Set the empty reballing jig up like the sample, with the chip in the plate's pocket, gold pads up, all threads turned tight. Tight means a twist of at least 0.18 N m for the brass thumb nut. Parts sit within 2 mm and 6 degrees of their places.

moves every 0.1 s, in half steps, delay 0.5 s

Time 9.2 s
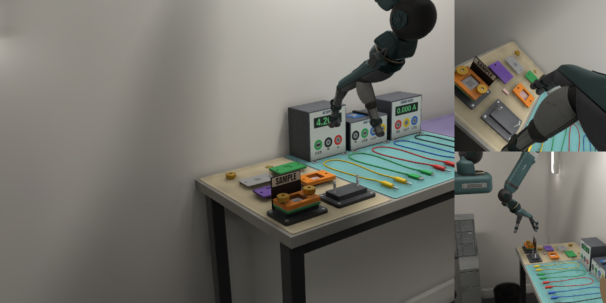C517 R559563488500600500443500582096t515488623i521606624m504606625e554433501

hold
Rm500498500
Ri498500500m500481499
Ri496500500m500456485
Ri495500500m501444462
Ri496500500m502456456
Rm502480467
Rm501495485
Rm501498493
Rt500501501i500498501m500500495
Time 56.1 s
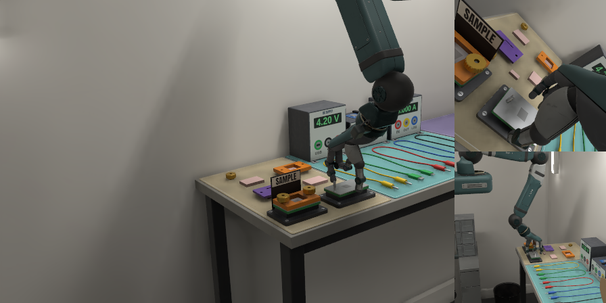C517 R556596501501600499448501585042t515508625i515585625m506543574e557462507

R451500592500502500500
R451500594
R453498592502502501500
R458500583
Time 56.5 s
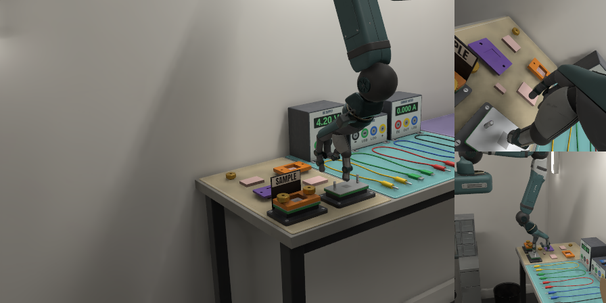C517 R550594512500600500449501586042t515508625i515585625m506543574e558455507

R469506560
R481512534
R491510516
hold
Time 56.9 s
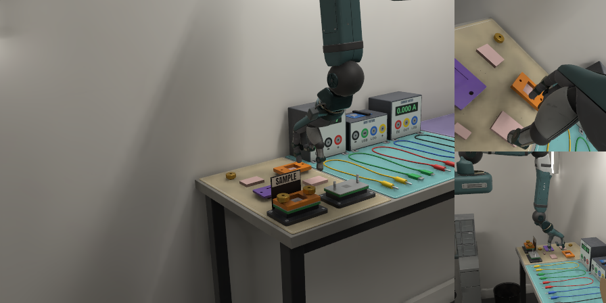C517 R540594532501600499450501586042t515508625i515585625m506543574e558453507

hold
hold
hold
R501516498
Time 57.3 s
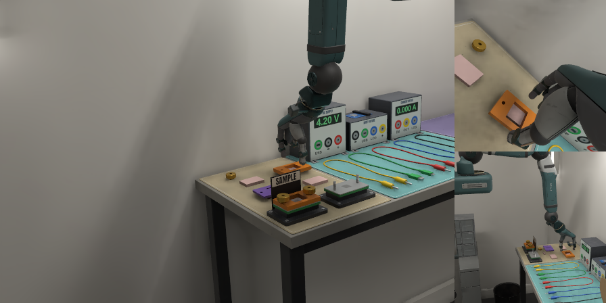C517 R533595546500600500450501587042t515508625i515585625m506543574e559456508

R501532498
R500532500
R502522501
R502512501
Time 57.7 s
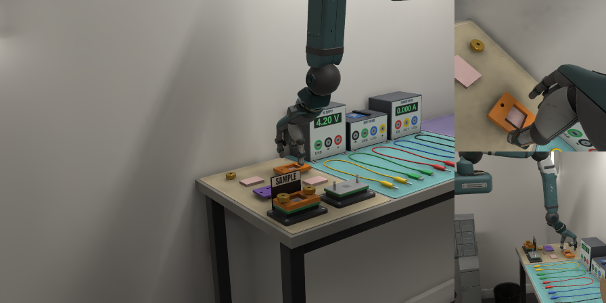C517 R532596546500600500450500587042t515508625i515585625m506543574e559457508

hold
hold
hold
Rt500510500i501489500
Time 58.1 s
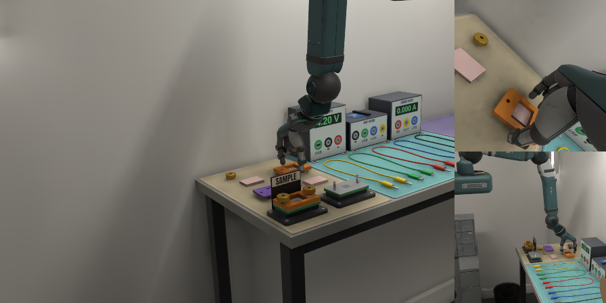C517 R532601546500600500450500587042t515508625i515585625m506543574e559462508

hold
Rt500509500i500495500
Rt500498500i500499500
Rt500502499i500495499m500500499
Rt501506499i501489499m500500497
